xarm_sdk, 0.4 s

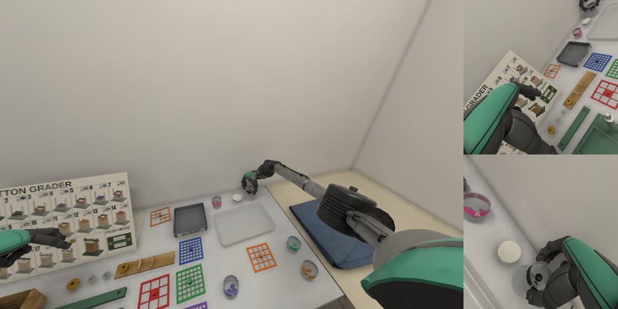R 647 -377 56, -1 0 -100, 95 30 -1, 49, tips 15 15 125, 24 78 126, 6 79 125, -10 40 66, -21 39 60. L 403 269 251, 1 0 -100, -87 49 -1, 96, tips 15 12 123, 24 -105 124, 6 -106 125, -10 -40 66, -22 -39 60. Base. Camera 105 -36 617, 80 -35 -48, -39 -92 2
right.set_servo_cartesian([647.0, -377.3, 56.3, -179.6, 0.1, 107.6])
right.set_gripper_position(435)
right.move_thumb(15.1, 14.5, 124.6)
right.move_index(23.5, 78.4, 125.6)
right.move_middle(6.1, 79.0, 125.3)
right.move_ring(-9.6, 40.1, 66.4)
right.move_little(-21.5, 38.6, 59.5)
left.set_servo_cartesian([403.0, 269.4, 250.6, -179.7, 0.4, -119.1])
left.set_gripper_position(850)
left.move_thumb(15.1, 12.3, 123.0)
left.move_index(23.9, -105.4, 124.3)
left.move_middle(6.0, -106.2, 125.3)
left.move_ring(-10.2, -39.7, 66.0)
left.move_little(-21.7, -38.6, 59.8)
base.move(0.0, 0.0, 0.0)

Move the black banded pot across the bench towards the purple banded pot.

right.set_servo_cartesian([647.1, -377.3, 56.5, -179.7, 0.1, 107.6])
right.set_gripper_position(253)
right.move_thumb(15.2, 15.3, 124.6)
right.move_index(23.6, 72.3, 125.7)
right.move_middle(7.1, 76.2, 125.4)
right.move_ring(-10.2, 40.2, 66.2)
right.move_little(-20.8, 39.2, 60.0)
left.set_servo_cartesian([402.9, 269.4, 250.6, -179.7, 0.4, -119.1])
left.move_thumb(15.1, 12.0, 123.1)
left.move_index(23.1, -105.7, 124.2)
left.move_ring(-10.2, -39.8, 65.9)
left.move_little(-21.1, -38.6, 60.3)
